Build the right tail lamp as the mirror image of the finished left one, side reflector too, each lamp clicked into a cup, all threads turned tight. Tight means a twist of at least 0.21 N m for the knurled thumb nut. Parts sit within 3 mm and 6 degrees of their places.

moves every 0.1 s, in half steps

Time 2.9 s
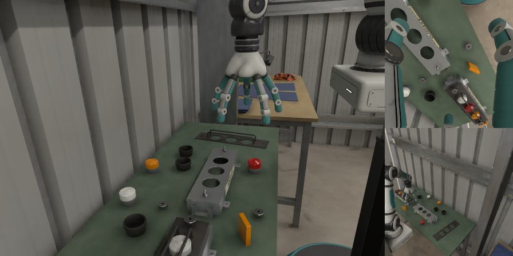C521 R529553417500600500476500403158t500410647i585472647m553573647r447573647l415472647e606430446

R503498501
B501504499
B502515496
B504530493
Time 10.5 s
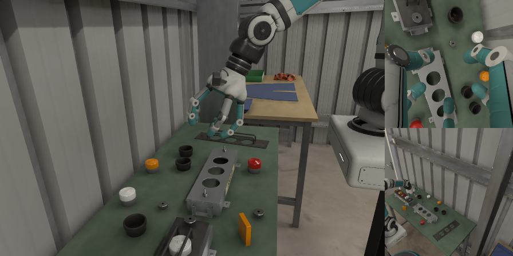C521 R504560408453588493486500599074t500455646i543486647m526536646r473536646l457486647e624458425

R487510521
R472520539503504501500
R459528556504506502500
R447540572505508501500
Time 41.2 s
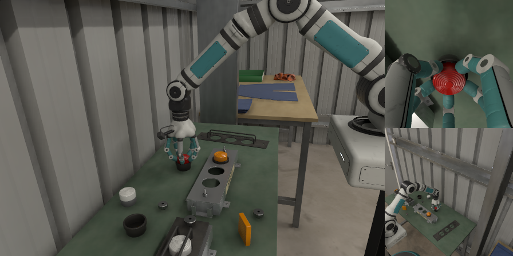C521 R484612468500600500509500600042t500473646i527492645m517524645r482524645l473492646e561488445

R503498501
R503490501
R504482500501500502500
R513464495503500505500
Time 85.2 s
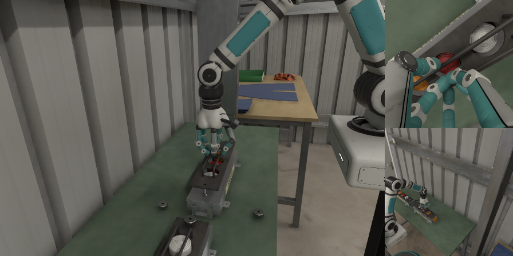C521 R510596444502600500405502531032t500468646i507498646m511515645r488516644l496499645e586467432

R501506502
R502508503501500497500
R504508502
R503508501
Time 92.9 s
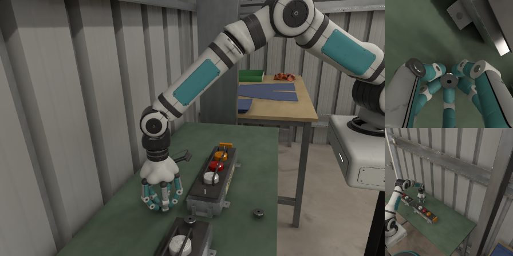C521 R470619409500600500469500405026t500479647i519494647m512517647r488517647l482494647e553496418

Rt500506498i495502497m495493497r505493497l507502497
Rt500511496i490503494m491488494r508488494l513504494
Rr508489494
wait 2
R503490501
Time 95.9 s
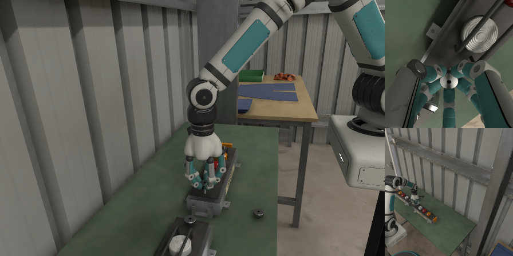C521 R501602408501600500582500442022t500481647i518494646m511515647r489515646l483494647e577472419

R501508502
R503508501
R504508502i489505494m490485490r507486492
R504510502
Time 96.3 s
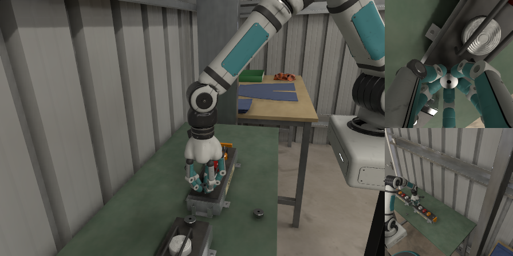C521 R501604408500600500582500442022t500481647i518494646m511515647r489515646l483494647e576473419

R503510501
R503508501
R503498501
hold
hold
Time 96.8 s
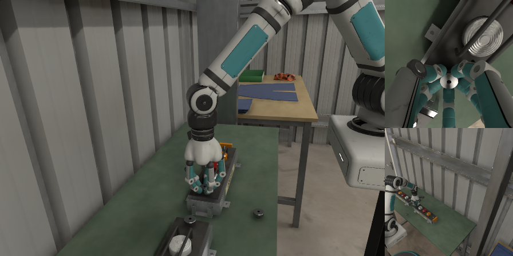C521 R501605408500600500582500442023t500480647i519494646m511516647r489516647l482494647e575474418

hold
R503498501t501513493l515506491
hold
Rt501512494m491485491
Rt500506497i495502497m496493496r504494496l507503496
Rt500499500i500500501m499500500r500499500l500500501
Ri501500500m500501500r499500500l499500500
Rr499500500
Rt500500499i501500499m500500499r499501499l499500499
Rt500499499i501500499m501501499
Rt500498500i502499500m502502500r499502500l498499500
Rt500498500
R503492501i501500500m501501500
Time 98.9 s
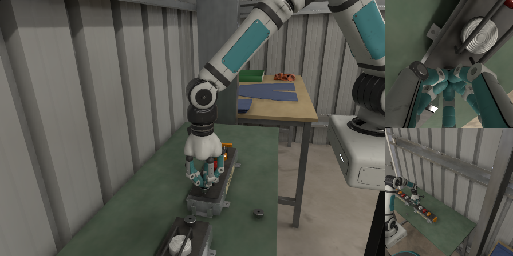C521 R501602408500600500582500442009t500486644i512496643m507509644r493509644l490496643e577472419

R503510501l492498504
R503510501500528500500
R503508501500572500500m502504502r497503502
R503508501500598500500i504499502m503504502r497504502l495498502
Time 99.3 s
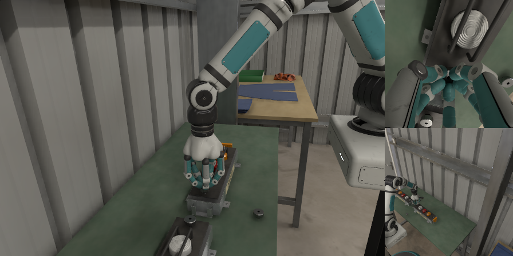C521 R501603408500600500557500418014t500482646i514496645m508511645r492511645l487496645e577473419

R503508501500606500500i505499502m503505502r496504502l494498502
R503508501500608500500i505498503m503505503r495505503l494498503
R503508501500608500500i506498503m503506503l494498503
R503508501500608500500r494505504l499500501
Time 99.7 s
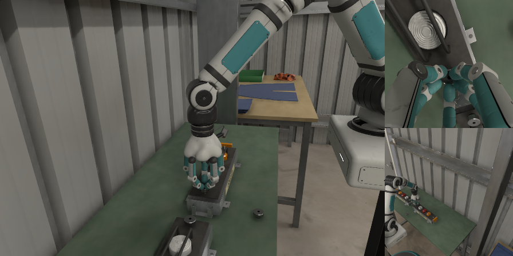C521 R501603408500600500481500402015t500482646i514495645m509511645r492512645l481494647e577473419

R503508501500608500500i507498504m503507504r494506504l502500499
R503508501500608500500m504507504
R503510501500608500500i507498504m504508504r494507504
R504510500500608500500i508498504m504508504r497504502
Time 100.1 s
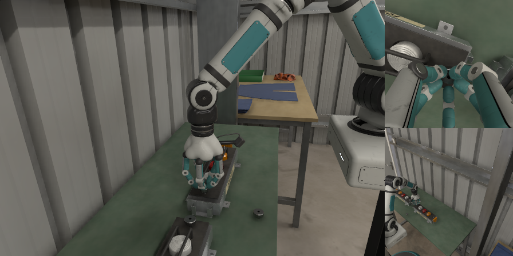C521 R501603408500600500416500445020t500482646i514495645m509512645r487518648l483494647e577473419

R504510500500608500500m504509504r502498499
R503510501500608500500i509498505m504509505
R503510501502608499500i510498505m505510505
R503510501502608499500i511498505
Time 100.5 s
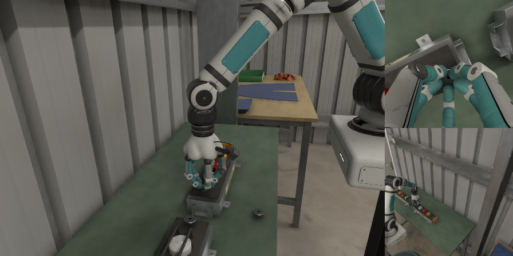C521 R501603408500600500403500522018t500482646i514495645m509512645r489515647l483494647e577473419

R503510501500608500500i512498505m505511505r501499499
R503510501500608500500
R503510501502608499500i513498505
R501510502502608499500i513498506m506511506
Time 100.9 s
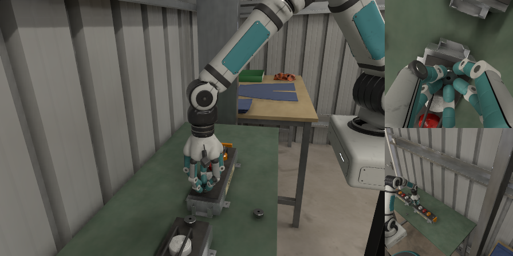C521 R501603408500600500449500586017t500482646i524493650m508512645r490514647l483494647e577473419

R504508502500608500500i498500499m507512506
R504508502500608500500i492501497m508512507
R504508502499608498500m509512507
R504510502499606498500i495501498m510512507
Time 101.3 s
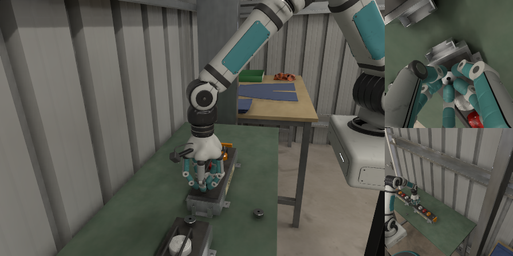C521 R501603408500600500517500599018t500482646i519494648m508513645r490514647l483494647e577473419

R505510504499608498500
R506510503500608500500m510513507
R505510501500608500500m509514507
R503502501500594500500m498497498l500501500
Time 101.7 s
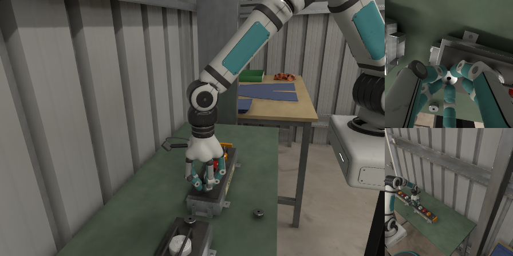C521 R501603408500600501587500549027t500482647i517494647m517525652r491514645l483494646e577473419

R503494501500554500500m494491495
R503488501500506500500m493491494r498500501
R503488501498452501500i499501499m496495497
R504492502498414501500
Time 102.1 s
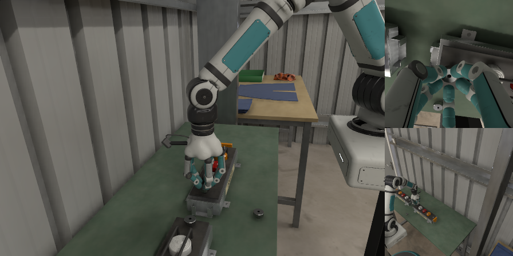C521 R501602408500600500586500550020t500482647i517494647m511515646r490514646l483495646e577472419

R502498503500400500500
R501500502500398500500
R503500501500396500500
R503498501500396500500
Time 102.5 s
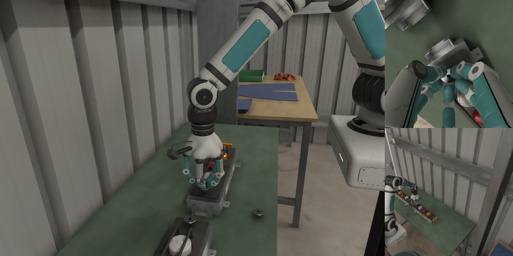C521 R501602408500600500527500596019t500482647i516495646m511514646r489514646l483495646e577472419

R503498501500398500500
R503498501500398500500
R503498501500398500500
R501498502499398498500
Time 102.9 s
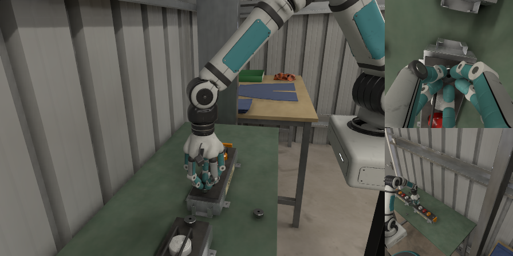C521 R501602408500600500444500583019t500482647i516495646m511514646r489514646l483495646e578472419

R501500502499398498500
R503500501500398500500
R503498501500396500500
R503498501500396500500
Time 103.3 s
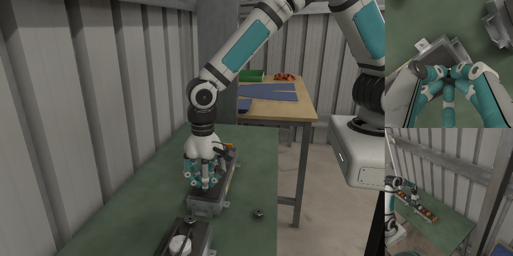C521 R501602408500600501402500519019t500482647i516495646m511514646r489514646l483495646e577472419

R501498502498398501500
R503498501500398500500
R504498502500398500500
R503498501500398500500
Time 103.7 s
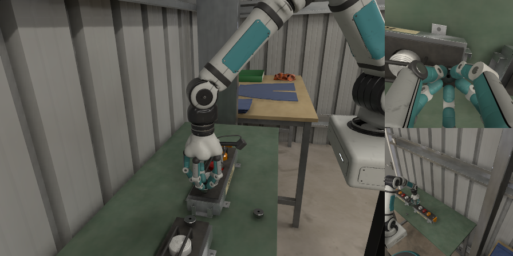C521 R501602408500600500416500445019t500482647i516495646m511514646r489514646l483495646e577472419

R501498502500398500500
R503500501500398500500
R504500502500398500500
R503498501500398500500
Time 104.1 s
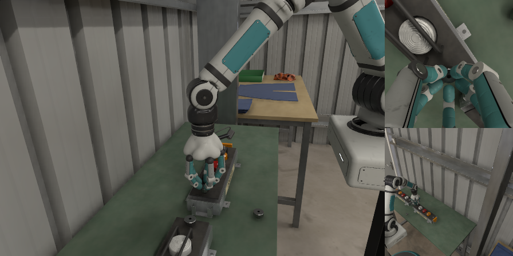C521 R501602408500600500478500402019t500482647i516495646m511514646r489514646l483495646e577472419

R503498501500396500500
R503498501500396500500
R503498501500398500500
R501498502500398500500
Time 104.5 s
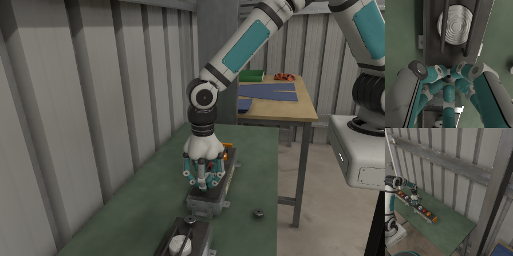C521 R501602408500600500553500415019t500482647i516495646m511514646r489514646l483495646e577472419

R501498502500398500500
R504498502500398500500
R503498501500398500500
R503498501500414500500
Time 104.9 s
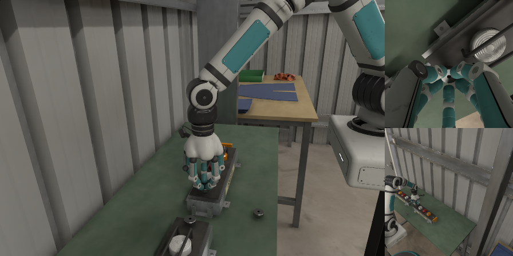C521 R501602408500600501597500475019t500482647i516495646m511514646r489514646l483495646e577472419

R503498501500452500500
hold
hold
R501506502
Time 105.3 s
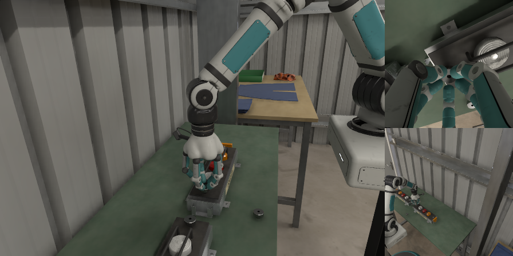C521 R501602408500600501599500488019t500482647i516495646m510514646r489514646l483495646e577472419

R501512502500508500500
R504508502500544500500
R504506502500582500500i501500501
R503506501500600500500
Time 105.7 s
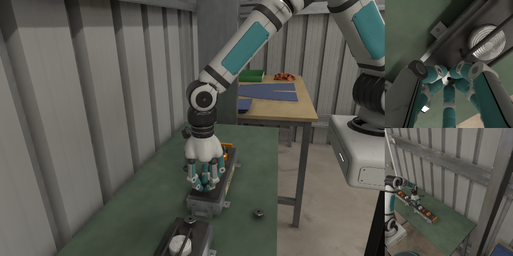C521 R501603408500600500586500449019t500482646i515494646m511514646r490515646l483495646e576473419

R503504501500604500500l500499500
R503506501500604500500i502501501
R503506501500604500500m499501501
R503504501500604500500r499499501
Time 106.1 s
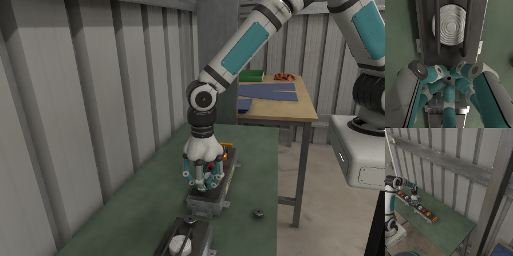C521 R501603408501600500526500403019t500482646i516494646m511514647r490515646l483494646e576473419

R503506501501604502500t500501500
R503506501501604502500i503501501
R503506501500604500500
R503506501500604500500m499502500
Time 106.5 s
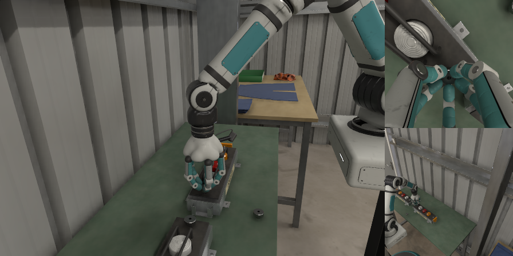C521 R501603408500600500451500413018t500482647i516494646m510513647r490514647l483494646e576473419

R503506501500604500500i503502502
R503506501500606500500
R504506502500606500500
R504506502500604500500
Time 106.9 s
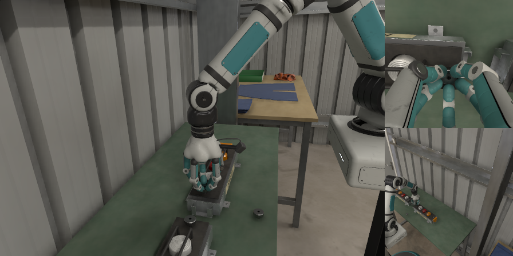C521 R501603408500600500407500463019t500482647i516494647m510515647r490514647l483494646e576473419

R503506501500604500500m500499500
R503506501500604500500r499501501
R503506501500604500500i503502501m501499500
R503506501500604500500
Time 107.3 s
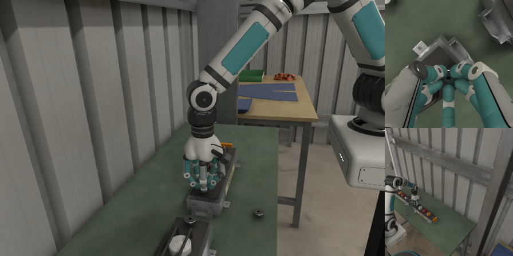C521 R501603408500600500408500538019t500482647i516494647m510515647r490514647l483494646e576473419

R503506501500604500500
R503506501500604500500
R503506501500604500500i503502501
R503506501500604500500l501501500
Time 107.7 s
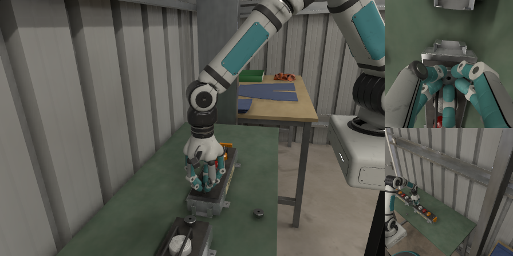C521 R501603408500600500470500595019t500482647i518495647m510514647r490514647l483494646e576473419

R503506501500604500500
R503506501500606500500t500501499
R503506501500606500500
R503506501501604502500i499500500r498501501
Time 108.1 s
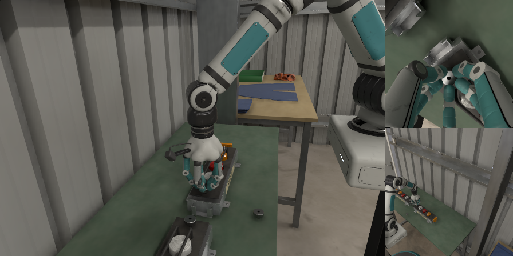C521 R501604408501600500546499589019t500483646i519496648m511514647r490514647l483495647e576473419

R503506501501604502500t500501500
R503506501498604501500i498500499l501499500
R503502501498594501500i498499499
R503494501500558500500m499500499
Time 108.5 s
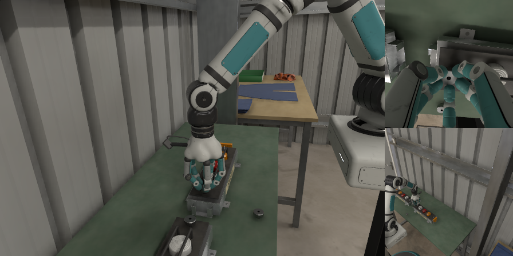C521 R501603408500600500592500539019t500483646i518495647m511514647r490515647l483495647e576473419

R503486501500510500500i497499499r497500500
R503488501500456500500r499499500
R503494501500416500500t500499500i499500499r501499499
R503498501500400500500m500500501
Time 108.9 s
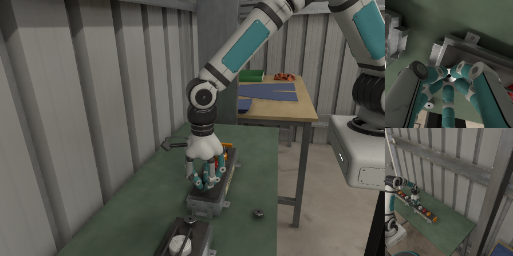C521 R501602408501600500570499571019t500483646i516495646m510514646r489514647l484494647e577473419

R501498502498398501500i501500500l499500500
R501498502498398501500
R504498502500398500500
R503498501500398500500
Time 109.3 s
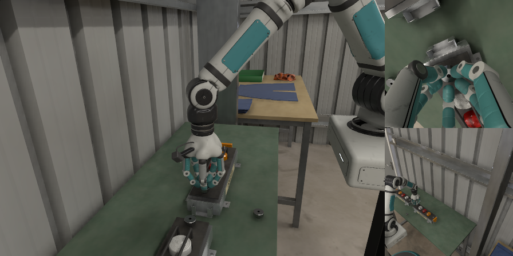C521 R501602408500600500500500600019t500482646i517495646m510514647r489514646l483494647e577472419

R503498501500398500500
R503500501500398500500
R503500501500398500500
R501498502500398500500
